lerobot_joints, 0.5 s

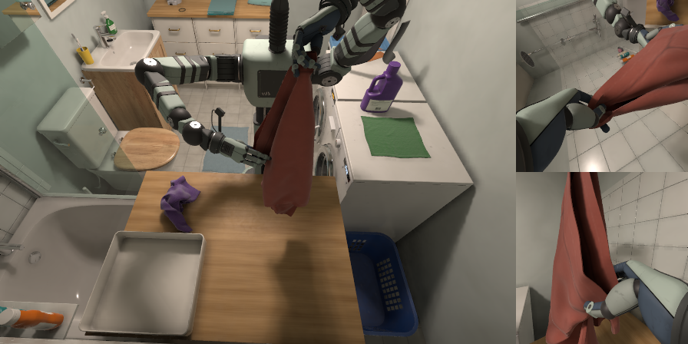R joints 120 51 56 102 -7 -28 -28, 510 -53 1259, -25 79 -55, 78 50 37, 50, tips 13 15 104, 18 87 105, 3 67 105, -11 64 102. L joints 159 23 72 76 48 -27 -114, 524 51 1544, 86 9 -50, -10 99 0, 0, tips 20 -59 93, 16 -70 108, 5 -28 99, -10 -56 103. Torso joints 838. Base. Camera 983 -41 1821, -58 -2 -81, -4 100 0
{"right_j1.pos": 120.5, "right_j2.pos": 51.0, "right_j3.pos": 56.2, "right_j4.pos": 102.2, "right_j5.pos": -7.0, "right_j6.pos": -28.4, "right_j7.pos": -28.5, "right_grip.pos": 62, "right_thumb_x.pos": 12.7, "right_thumb_y.pos": 14.8, "right_thumb_z.pos": 104.3, "right_index_x.pos": 17.9, "right_index_y.pos": 87.2, "right_index_z.pos": 104.9, "right_middle_x.pos": 3.2, "right_middle_y.pos": 67.4, "right_middle_z.pos": 105.3, "right_ring_x.pos": -10.8, "right_ring_y.pos": 63.8, "right_ring_z.pos": 101.7, "left_j1.pos": 158.8, "left_j2.pos": 23.5, "left_j3.pos": 72.0, "left_j4.pos": 76.5, "left_j5.pos": 48.0, "left_j6.pos": -27.0, "left_j7.pos": -113.9, "left_grip.pos": 0, "left_thumb_x.pos": 20.1, "left_thumb_y.pos": -58.8, "left_thumb_z.pos": 93.5, "left_index_x.pos": 15.7, "left_index_y.pos": -69.6, "left_index_z.pos": 107.7, "left_middle_x.pos": 4.6, "left_middle_y.pos": -28.4, "left_middle_z.pos": 99.2, "left_ring_x.pos": -10.4, "left_ring_y.pos": -55.8, "left_ring_z.pos": 102.6, "t1.pos": 838.3, "forward.pos": 0.0, "left.pos": 0.0, "turn_left.pos": 0.0}

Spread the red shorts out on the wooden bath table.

{"right_j1.pos": 120.5, "right_j2.pos": 51.0, "right_j3.pos": 56.2, "right_j4.pos": 102.3, "right_j5.pos": -7.0, "right_j6.pos": -28.4, "right_j7.pos": -28.5, "right_grip.pos": 51, "right_thumb_x.pos": 12.7, "right_thumb_y.pos": 19.1, "right_thumb_z.pos": 104.3, "right_index_x.pos": 18.1, "right_index_y.pos": 87.4, "right_index_z.pos": 105.0, "right_middle_x.pos": 3.3, "right_middle_y.pos": 57.8, "right_middle_z.pos": 105.3, "right_ring_x.pos": -10.8, "right_ring_y.pos": 55.7, "right_ring_z.pos": 101.7, "left_j1.pos": 158.8, "left_j2.pos": 23.5, "left_j3.pos": 72.0, "left_j4.pos": 76.4, "left_j5.pos": 48.0, "left_j6.pos": -27.0, "left_j7.pos": -113.8, "left_grip.pos": 0, "left_thumb_x.pos": 18.2, "left_thumb_y.pos": -71.6, "left_thumb_z.pos": 81.9, "left_index_x.pos": 16.4, "left_index_y.pos": -55.4, "left_index_z.pos": 107.0, "left_middle_x.pos": 4.8, "left_middle_y.pos": -26.4, "left_middle_z.pos": 97.8, "left_ring_x.pos": -10.4, "left_ring_y.pos": -55.8, "left_ring_z.pos": 102.6, "t1.pos": 838.4, "forward.pos": -0.1, "left.pos": 0.0, "turn_left.pos": 0.0}
